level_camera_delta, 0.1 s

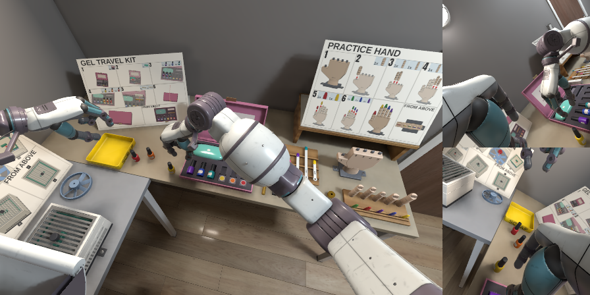R -146 631 422, 4 100 -5, -93 5 36, 18, tips 21 31 153, 22 85 155, 9 53 89. L -358 479 411, 31 91 29, -67 42 -61, 19, tips 21 -30 153, 23 -85 155, 8 -54 93. Base. Head 13 54. Camera 743, 0 81 58, 100 0 0

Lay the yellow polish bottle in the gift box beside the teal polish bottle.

R485497491524503489501t500500501i500500500m500500503 L500500500500500500499t500500500i500501500m500499500 B500500500
